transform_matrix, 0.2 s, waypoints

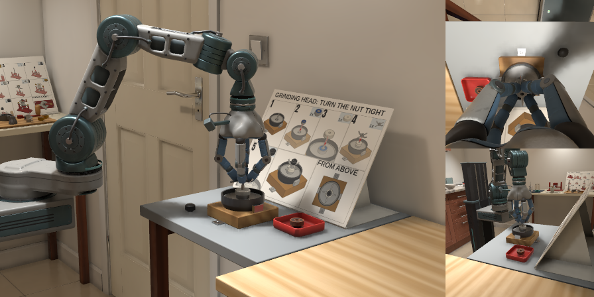R 460 -392 107, 0 0 -100, 65 76 0, 15, tips 0 -9 157, 16 0 153, 0 25 157, -19 0 155. Base. Camera -409 -1645 523, 53 82 -22, 84 -54 0
matrix: -0.757 0.653 0.004 0.460 0.653 0.757 0.000 -0.392 -0.003 0.002 -1.000 0.107; gripper: 0.015; thumb: 0.000 -0.009 0.157; index: 0.016 0.000 0.153; middle: 0.000 0.025 0.157; ring: -0.019 0.000 0.155
base: 0.000 0.000 0.000

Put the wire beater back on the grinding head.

matrix: -0.757 0.653 0.004 0.460 0.653 0.757 0.000 -0.392 -0.003 0.002 -1.000 0.101; gripper: 0.000; thumb: 0.001 -0.002 0.154; index: 0.015 -0.002 0.153; middle: 0.002 0.017 0.153; ring: -0.022 -0.002 0.156
